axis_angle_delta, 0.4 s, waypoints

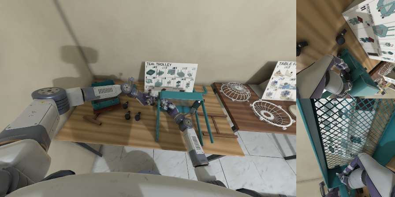R 578 -55 147, 30 84 45, 87 -5 -48, 0, tips 17 38 124, 17 52 126, 7 44 64, -10 42 58, -21 41 53. L 583 -10 160, 1 -100 0, -18 0 98, 26, tips 15 -26 124, 24 -67 126, 6 -67 125, -10 -42 57, -22 -41 52. Base. Head 5 49. Camera 127 6 678, 65 5 -76, 8 -100 0

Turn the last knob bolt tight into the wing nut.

right position: 0.0 0.0 0.0; thumb: 0.1 0.7 -0.1; index: 0.1 -0.7 -0.2; middle: 0.0 0.0 0.0; ring: 0.0 0.0 -0.1; little: 0.0 0.0 0.0
left position: 0.0 -0.2 0.0; rotation: -0.01 1.00 -0.01 46.6; gripper: 2.6; thumb: 0.0 0.1 0.0; index: 0.0 0.0 -0.1; middle: 0.0 0.0 0.0; ring: 0.0 0.3 0.7; little: 0.1 0.1 0.7
base: 0.0 0.0 0.0
head: 0.1 0.0
